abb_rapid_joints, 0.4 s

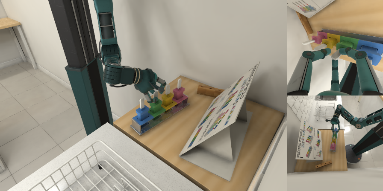R joints 61 27 80 73 -106 121, 412 -248 1064, 25 49 -83, -81 -37 -46, 27, tips 0 -22 152, 19 11 152, -19 11 152. Torso joints 838. Base. Camera 599 -906 1549, -28 76 -59, 95 32 -5
MoveAbsJ [60.7,26.6,80.1,73.3,-106.3,121.3], vmax, fine, tool0;
g_MoveTo 27.1;
Set_thumb [0.0,-21.7,152.1];
Set_index [18.8,10.9,151.9];
Set_middle [-19.2,11.1,152.0];
Set_torso [837.9];
Set_base [0.0,0.0,0.0];

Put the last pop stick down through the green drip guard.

MoveAbsJ [55.0,22.2,104.3,70.0,-110.6,124.5], vmax, fine, tool0;
g_MoveTo 49.2;
Set_thumb [0.0,-33.6,152.1];
Set_index [27.6,16.0,151.9];
Set_middle [-27.9,16.2,152.0];
Set_base [-0.1,0.0,0.0];
